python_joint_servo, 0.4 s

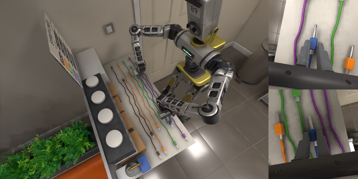R joints 95 39 -126 112 -105 88 -11, 372 -271 876, -3 -50 -87, -100 5 0, 15. L joints 94 35 -123 105 78 -89 159, 398 254 881, -4 50 -86, 100 -4 -7, 15. Torso joints 445. Base. Camera 660 432 1821, -16 -50 -85, -88 47 -12
right.servo_j([1.664, 0.683, -2.191, 1.955, -1.837, 1.535, -0.199])
right.gripper.move(0.015)
left.servo_j([1.647, 0.606, -2.142, 1.833, 1.360, -1.557, 2.774])
left.gripper.move(0.015)
torso.move(0.445)
base.move(0.000, 0.000, 0.000)

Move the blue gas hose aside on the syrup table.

right.servo_j([1.651, 0.678, -2.195, 1.944, -1.846, 1.525, -0.198])
right.gripper.move(0.026)
left.servo_j([1.633, 0.600, -2.144, 1.823, 1.351, -1.549, 2.777])
left.gripper.move(0.030)
